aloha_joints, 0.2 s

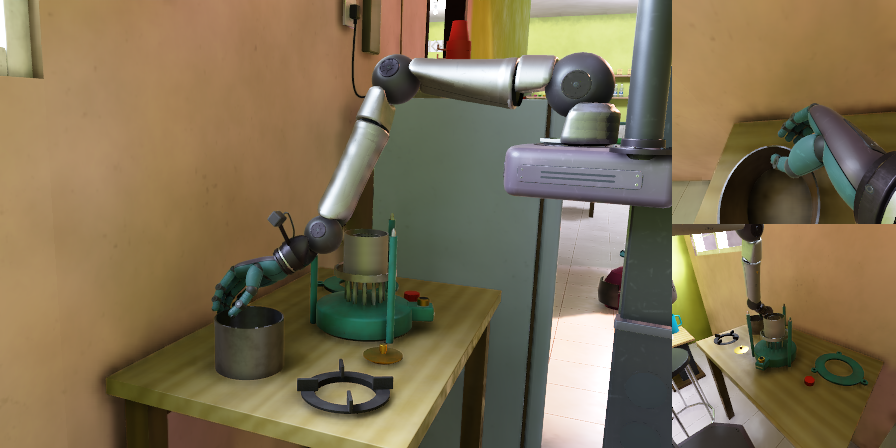R joints -3 88 27 79 -8 -33 26, 622 306 99, 12 67 -73, 98 -18 0, 30, tips 15 24 125, 21 69 126, 4 69 125, -12 70 122, -27 72 109. Torso joints 890. Base. Camera -120 1161 470, 50 -85 -18, -86 -51 2
[-0.052, 1.528, 0.464, 1.380, -0.142, -0.574, 0.458, 0.31, 0.015, 0.024, 0.125, 0.021, 0.069, 0.126, 0.004, 0.069, 0.125, -0.012, 0.070, 0.122, -0.027, 0.072, 0.109, 0.890, 0.000, 0.000, 0.000]

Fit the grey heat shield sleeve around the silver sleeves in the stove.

[-0.053, 1.541, 0.463, 1.368, -0.147, -0.574, 0.459, 0.31, 0.015, 0.024, 0.125, 0.021, 0.069, 0.126, 0.004, 0.069, 0.125, -0.012, 0.071, 0.122, -0.027, 0.072, 0.109, 0.890, 0.000, 0.000, 0.000]
